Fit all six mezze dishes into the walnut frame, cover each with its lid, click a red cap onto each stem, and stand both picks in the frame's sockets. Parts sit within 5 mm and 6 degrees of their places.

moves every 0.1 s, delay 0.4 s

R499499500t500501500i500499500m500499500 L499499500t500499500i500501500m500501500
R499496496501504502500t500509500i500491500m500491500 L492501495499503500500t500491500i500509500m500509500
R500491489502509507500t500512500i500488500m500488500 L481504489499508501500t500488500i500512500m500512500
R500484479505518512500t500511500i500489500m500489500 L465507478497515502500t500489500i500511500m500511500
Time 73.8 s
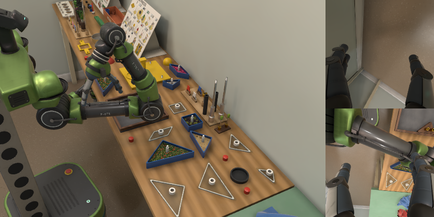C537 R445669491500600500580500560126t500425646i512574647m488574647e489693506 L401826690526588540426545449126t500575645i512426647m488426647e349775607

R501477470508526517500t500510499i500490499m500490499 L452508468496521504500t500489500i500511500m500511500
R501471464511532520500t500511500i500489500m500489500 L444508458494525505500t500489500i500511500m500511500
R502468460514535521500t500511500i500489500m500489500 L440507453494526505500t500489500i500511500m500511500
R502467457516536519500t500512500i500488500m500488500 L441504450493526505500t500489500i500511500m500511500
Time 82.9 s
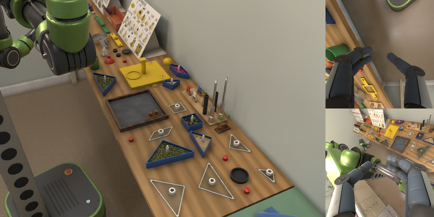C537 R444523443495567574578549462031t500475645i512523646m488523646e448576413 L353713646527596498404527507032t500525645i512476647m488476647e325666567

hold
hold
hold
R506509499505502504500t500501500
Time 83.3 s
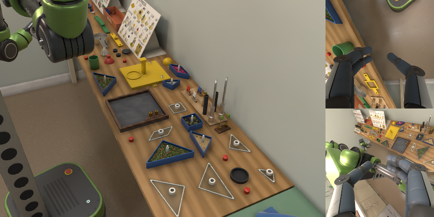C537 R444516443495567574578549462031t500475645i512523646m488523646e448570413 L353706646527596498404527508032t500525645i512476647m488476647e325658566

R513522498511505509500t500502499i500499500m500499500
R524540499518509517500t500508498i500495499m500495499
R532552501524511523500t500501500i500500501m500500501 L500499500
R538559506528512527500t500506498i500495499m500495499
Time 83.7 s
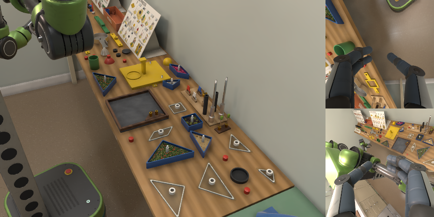C537 R444516443494566575578550462031t500475645i512523646m488523646e448571414 L353706646527596498404527507032t500525645i512476647m488476647e325658566

R540561511530513528500t500498501i500500501m500500501
R540559517531513529500t500503499i500497499m500497499
R540556521531513529500t500497502i500501501m500501501
R540553524531513529500
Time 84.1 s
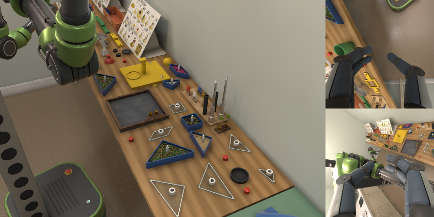C537 R452529443491547588562572468025t500480644i512521646m488521646e448589417 L353706646527596498404527507032t500525645i512476647m488476647e325658566

R541552525531513529500
R542550525531514529500
R543549525531515529500
R543549525530516529500
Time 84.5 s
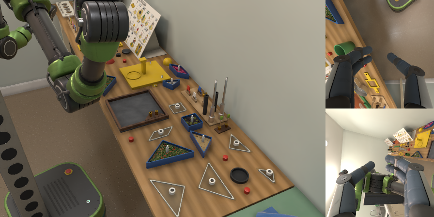C537 R469551450496505600525597496024t500479645i512521646m488520646e439629439 L353706646527596498404527507032t500525645i512476647m488476647e325658566

R543550525529517529500
R542551523527519530500
R541553520526521530500
R539555516524523531500
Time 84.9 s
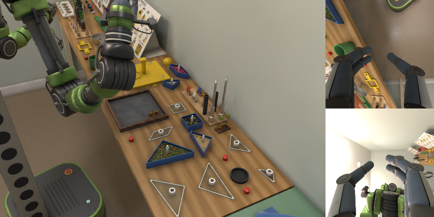C537 R483565458514474595496596527026t500478646i512521647m488521647e429646457 L353705647527596498404527507032t500525645i512476647m488476647e325658566

R537558512521525531500
R533561507518527532500
R530564503516528532500
R525566498513528533500
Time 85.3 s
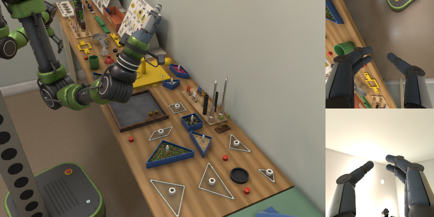C537 R499583465547456577475576560026t500478646i512521647m488521647e410657480 L353706647527596498404527507032t500525645i512476647m488476647e325658566

R520568495511528533500
R515568492509528533500
R511570491507527534500
R507571492506525536500
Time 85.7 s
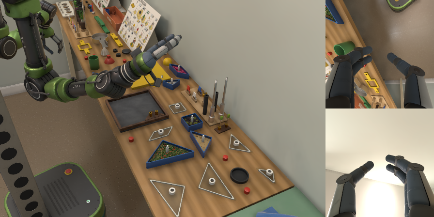C537 R512605467582466547473550582026t500478646i512521647m488521647e392659494 L353706647527596498404527507032t500525645i512476647m488476647e325658566

R504572494506523537500
R501572498507521538500
R499572503508519538500
R497570510509516539500
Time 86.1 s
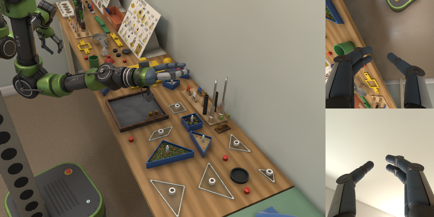C537 R518629464599499515486533593026t500478646i512521647m488521647e381657497 L353706647527596498404527507032t500525645i512476647m488476647e325658566

R496570517509514540500
R495567524511511541500
R494565528512510542500
R492562531515508543500
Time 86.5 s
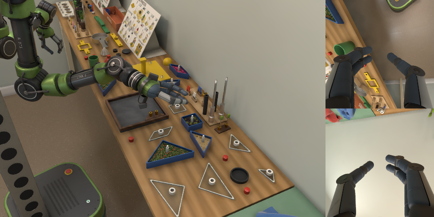C537 R518658463588546491499520598026t500478646i512521647m488521647e386658493 L353706647527596498404527507032t500525645i512476647m488476647e325658566

R491558530516508542500
R489554525517508541500
R488548519516509538500
R489538510514508531500
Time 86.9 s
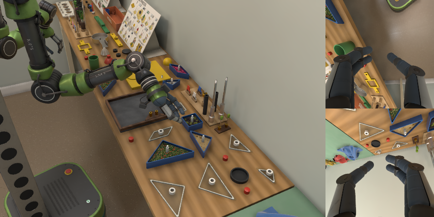C537 R516680471560579490504509599026t500478646i512521647m488521647e397659492 L353706647527596498404527507032t500525645i512476647m488476647e325658566

R490528504511507522500
R493516500507505513500
hold
hold
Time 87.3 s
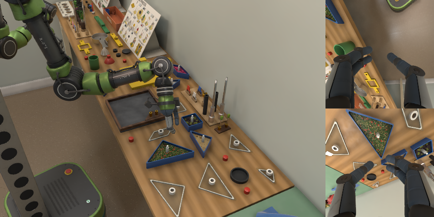C537 R511701480513599505515493599026t500478646i512521647m488521647e421656492 L353706647527596498404527507032t500525645i512476647m488476647e325658566

R498499499500500500500
hold
R499500499500499499500t500501500i500499500m500499500
R499505500499494500500t500505499i500497499m500497499
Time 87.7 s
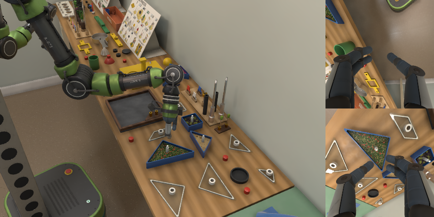C537 R509705480502599511521489597026t500478646i512521647m488521647e426654492 L353705647527596498404527507032t500525645i512476647m488476647e325658566

R499512500499489500500t500501500i500499500m500499500
R498519500499482500500t500501500i500499500m500499500
R498524499500478499500t500499500
R498525499500478499500
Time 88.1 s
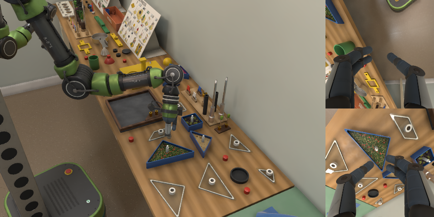C537 R509705480502599511519489598024t500479646i512520647m488520647e425654492 L353706647527596498404527507032t500525645i512476647m488476647e325658566

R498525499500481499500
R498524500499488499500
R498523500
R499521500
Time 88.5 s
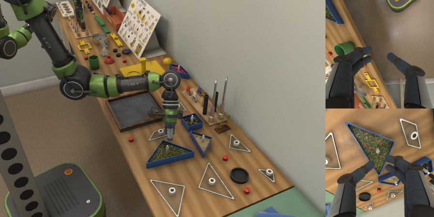C537 R509712480500599510499490599022t500480645i512519647m488519647e423655492 L353706647527596498404527507032t500525645i512476647m488476647e325658566

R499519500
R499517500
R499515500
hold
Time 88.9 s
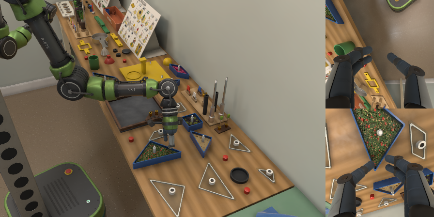C537 R508720480499600509485490598022t500480645i512519647m488519647e421656492 L353706647527596498404527507032t500525645i512476647m488476647e325658566

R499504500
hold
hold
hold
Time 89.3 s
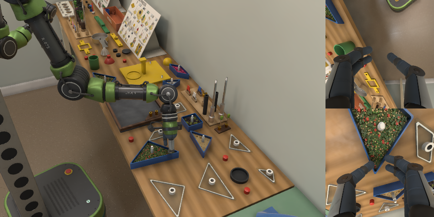C537 R508727480499600509485490598022t500480645i512519647m488519647e421655492 L353706647527596498404527507032t500525645i512476647m488476647e325658566

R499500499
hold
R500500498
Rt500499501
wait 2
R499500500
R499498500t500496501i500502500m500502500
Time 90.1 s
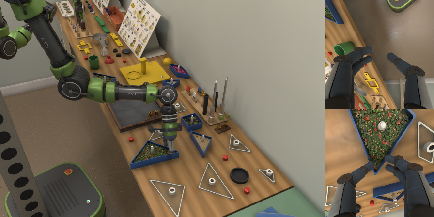C537 R509727480499600509485491598021t500481645i512519647m488519647e421655492 L353706647527596498404527507032t500525645i512476647m488476647e325658566

R498487500501499500500t500495501
R497474500501496500500
R492466500500487500500t500499500
R486468500500477500500t500501499
R481478501500467500500
R478488501500462500500
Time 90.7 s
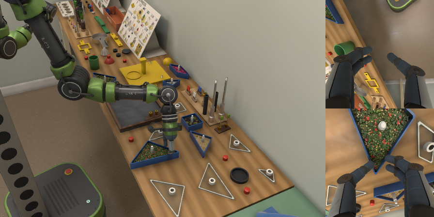C537 R509725480499600510485490598026t500477646i512521647m488521647e420656492 L353706647527596498404527507032t500525645i512476647m488476647e325658566

R477495501499459500500
R477499501499459500500
R478503500500460500500
R480507500500462500500
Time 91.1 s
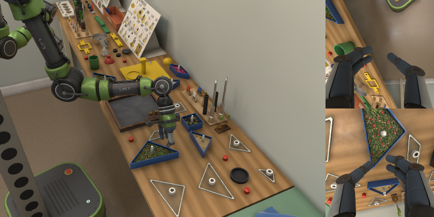C537 R505716480497599510463490592026t500478646i512521647m488521647e414657492 L353706647527596498404527507032t500525645i512476647m488476647e325658566

R483513500500469499500
R487516500500477499500
R492513500500487499500
R496507499500494500500
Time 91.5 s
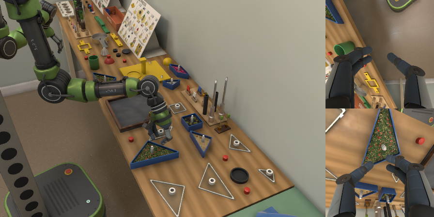C537 R497715480492599506424490564026t500478645i512521647m488521647e402659492 L353706647527596498404527507032t500525645i512476647m488476647e325658566

hold
hold
R499499500
R499500500t500504500i500496500m500496500 L501500499500501500500t500497500i500503500m500503500
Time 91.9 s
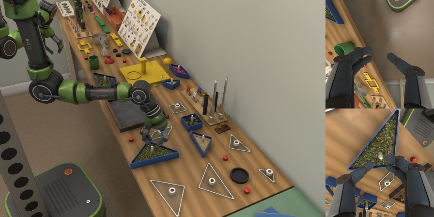C537 R493720480491600503408490538026t500478645i512521647m488521647e396659492 L353706647527596498404527507032t500525645i512476647m488476647e325658566

R498507502501500500500t500505500i500495500m500495500 L510501494500506501500t500496499i500503499m500503499
R498514503i500495500m500495500 L522502489500512502500t500498500i500503500m500503500
R498518503501500501500t500505500i500495500m500495500 L538504481500521502500t500496499i500504499m500504499
R499516501t500505500i500495500m500495500 L551506476501529503500t500501500i500499500m500499500
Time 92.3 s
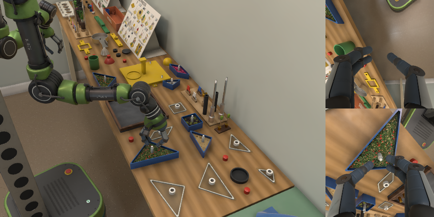C537 R492720480491600503408490537025t500478645i512521647m488521647e395659492 L353706647527596498404527508031t500524645i512476647m488476647e325658566

R500510500t500505500i500495500m500495500 L559507472501534503500t500501500i500499500m500499500
Rt500505500i500495500m500495500 L563507470502536503500i500499501m500499501
Rt500505500i500499500m500495500 L565507469502536503500
R499500500t500505500m500495500 L565507469502536502500
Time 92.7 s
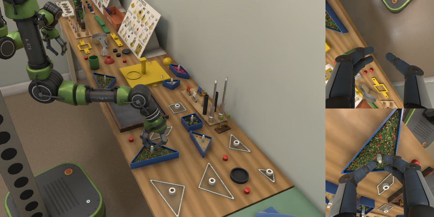C537 R492726481490599504408489537013t500485645i512515647m488515647e396659492 L364707641523597493407524528024t500521645i512480646m488480646e322658568

Rt500499500m500495500 L566507468502537502500
Rt500501499i500497499m500499499 L565507468503537501500
Rt500506497i500493497m500497498 L566507468503537501500
Rt500511495i500490496m500494496 L565507468503536501500
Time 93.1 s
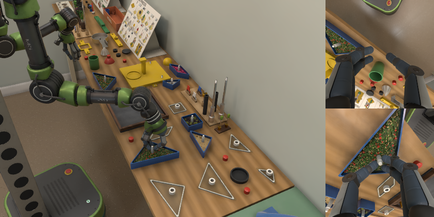C537 R492727481490599504408489537005t500489646i512513647m488510647e396659492 L383709632515598488423519560027t500522645i512479647m488479647e322658573

R499499499t500510496i500491497m500495498 L562510470503535500500
R499497499t500508497 L556513472503532500500
R499494499m500499500 L541518480502524499500
R499490500t500505498i500492497m500501500 L526519487501515499500
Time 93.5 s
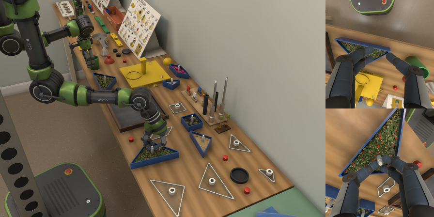C537 R492727481490599504408489537001t500491645i512512647m488505645e396659492 L409712620505599487460514591026t500522645i512479647m488479647e332659581

R499481500t500503499i500493498m500502501 L511515495
R498471501 L504507498500503499500
R498455501t500504498i500492497m500501500 L500502500
R498444504500501500500t500506497i500491496m500499499
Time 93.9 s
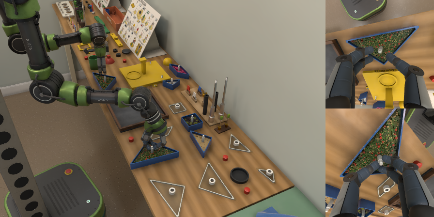C537 R492726481490599504408489537000t500492645i512513647m488503644e396659492 L424717613500599489488511599026t500522645i512479647m488479647e341658583

R498447515501504500500t500507497i500490496m500498499
R496460529501508500500t500508497i500489496m500497499
R494477547502513501500t500509496i500488495m500497499
R493489561503517501500t500510496i500487495m500496499
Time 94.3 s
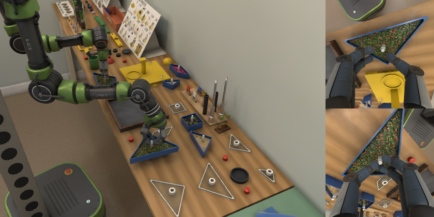C537 R492716481490599504408489537000t500491645i512513647m488504645e395659492 L426720612500599489492511599026t500522645i512479647m488479647e343658583

R493497570503519501500
R492500572503520500500
R492501573503521500500t500510495i500486494
R491501573504521500500
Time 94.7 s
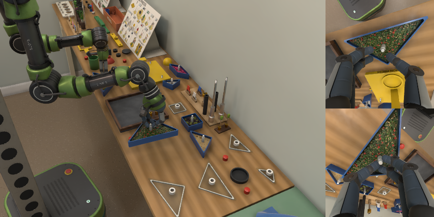C537 R491703495491599507413488549000t500492645i512513647m488502644e396659492 L426720612501599489492511599026t500522645i512479647m488479647e342658583

R492501573504521499500
R492501572504521500500
R492501573503520500500
R492502572503520500500
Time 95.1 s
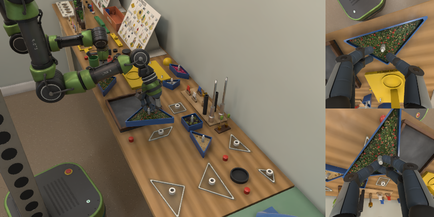C537 R489703521494599513428487568000t500492644i512513647m488501644e400659494 L426720612501599489492511599026t500522645i512479647m488479647e342658583

R492506566503518499500
R493512556503516499500
R495518539502511499500
R497521522502507500500
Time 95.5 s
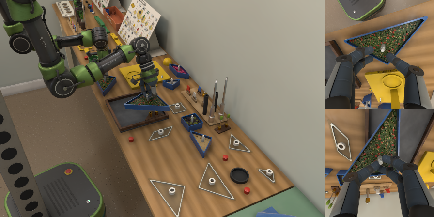C537 R486705546498599517446485583000t500492644i512513647m488501644e408658501 L426720612501599489492511599026t500522645i512479647m488479647e342658583

R498516508501503500500
hold
hold
hold
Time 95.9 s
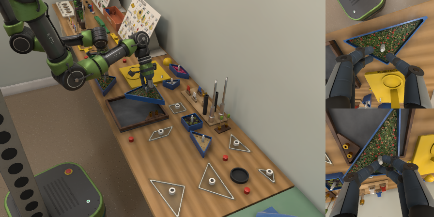C537 R485710562502598519459484590000t500492644i512513647m488501644e413656508 L426720612501599489492511599026t500522645i512479647m488479647e342658583

hold
hold
Rt500509496i500485493
hold
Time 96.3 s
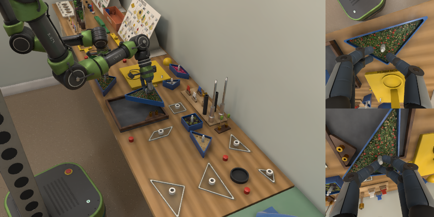C537 R485713562502598519460483590000t500492644i512513647m488501644e413656508 L426720612501599489492511599026t500522645i512479647m488479647e342658583

L498499500
hold
hold
L499499499
hold
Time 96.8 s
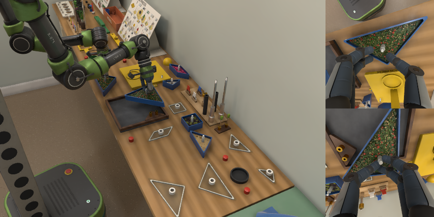C537 R485713562502598519460483590000t500492645i512513647m488501644e413656508 L426720612501599489492511599026t500522645i512479647m488479647e342658583

hold
R501500500495499506500 L500502503501500500500i500502499m500502499
R503502501492498511500 L500505505t500496499i500505498m500505498
R503502501492498511500 L500510505t500499500i500502499m500502499
R501502500 L500513503t500495499i500504499m500504499
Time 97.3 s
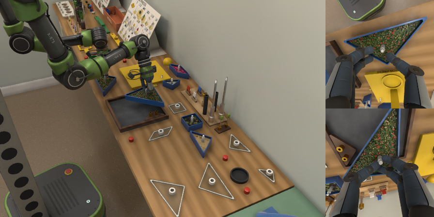C537 R485713562502598519460483590000t500492645i512513647m488501644e413656508 L426720612501599489492511599026t500522645i512479647m488479647e342658583

R499503499 L500514501t500492497i500507498m500507498
R499505499 L499513499t500500501i500499501m500499501
R498510499 L499509499
R499514500
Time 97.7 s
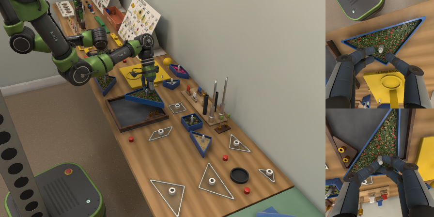C537 R486714562492599512460486590000t500492645i512513647m488501644e419653513 L426722613500599490492510599022t500520645i512482646m488482646e343658583

R499517500
R500518500
R501516498
R502513497
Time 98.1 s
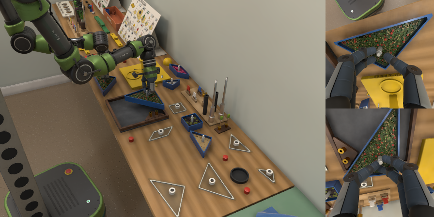C537 R485716562491599511460486590000t500492645i512513647m488501644e420653513 L426727613500599490492510599019t500519645i512482646m488482646e343658583

R502509497
R501509498t500507498
hold
R500506498
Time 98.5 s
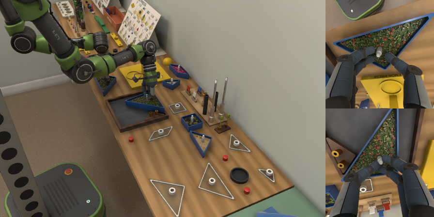C537 R486723562491599511460486590000t500493644i512513647m488501644e420653514 L426727614501599490492510599021t500520645i512481647m488481647e343658583

hold
hold
hold
Ri500484493m500497498 L499499499
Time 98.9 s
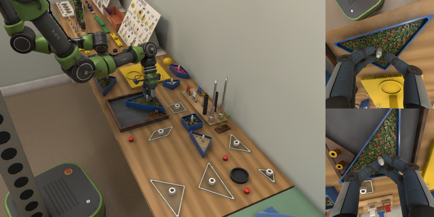C537 R486724562491599511460486590000t500494644i512514647m488502644e421653514 L426727614501599490492510599021t500520645i512481647m488481647e343658583

hold
L498499499
R499497499
hold
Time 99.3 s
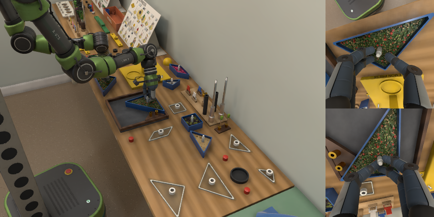C537 R486725561491599511460486590000t500492645i512512646m488501644e421653514 L426727614501599490492510599021t500520645i512481647m488481647e343658583

hold
hold
R499490500
R499482500
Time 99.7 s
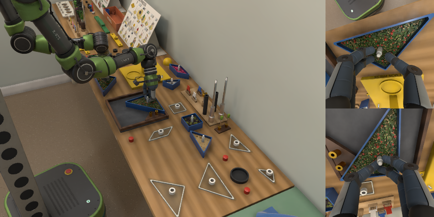C537 R486725561491599511460486590000t500492645i512512646m488501644e421653514 L426727613501599490492510599021t500520645i512481647m488481647e343658583

R498474500
R498473500t500509496i500485494
R498474500
R499477500
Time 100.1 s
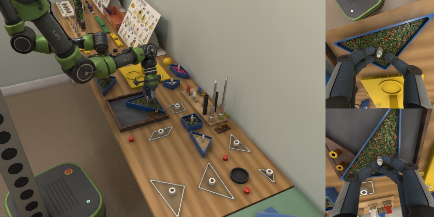C537 R486724561491599511460486590000t500492645i512512646m488501644e420653514 L426727613500599490492510599021t500520645i512481647m488481647e343658583

R499484499
hold
hold
hold
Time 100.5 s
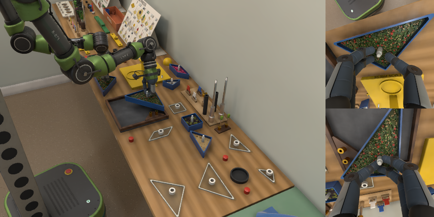C537 R486715562491599511460486590000t500492645i512512646m488501644e420653513 L426727613501599490492510599021t500520645i512481647m488481647e343658583

hold
hold
hold
R499499500
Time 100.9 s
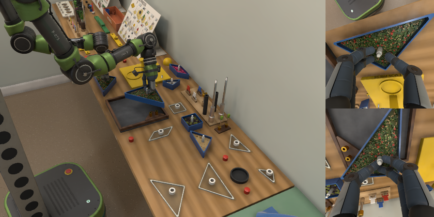C537 R486712561491599511460486590000t500492645i512512647m488501644e420653513 L426727613501599490492510599021t500520645i512481647m488481647e343658583

hold
hold
R499499502496499501500
R499500504491499503500
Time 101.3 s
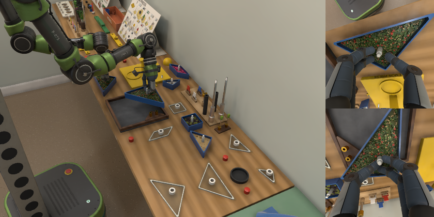C537 R486712561491599511460486590000t500492645i512512647m488501644e420653513 L426727613501599490492510599021t500520645i512481647m488481647e343658583

R499503507488498504500
R499506507488499504500
R498506504491499502500
R498504502
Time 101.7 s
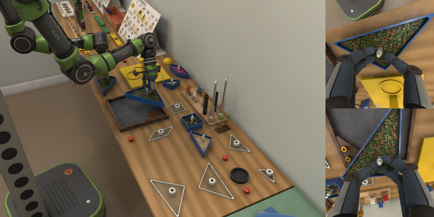C537 R486713562490599509459488591000t500492645i512512647m488501644e421652515 L426727613501599490492510599021t500520645i512481647m488481647e343658583

R499504499
R499506499
R499511499
R499515500
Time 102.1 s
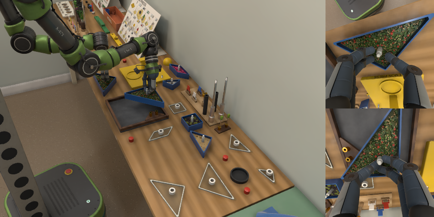C537 R486715564486599497459497591000t500492645i512512647m488501644e425650521 L426727613500599490492510599021t500520645i512481647m488481647e343658583

R500517500
R500518500
R501515498
R502512497
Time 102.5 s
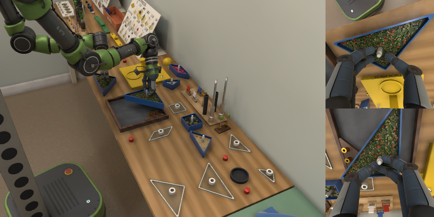C537 R486718563486599495458498591000t500492645i512512647m488501644e426649522 L426727613501599490492510599021t500520645i512481647m488481647e343658583

R502509497
R501506498
hold
hold
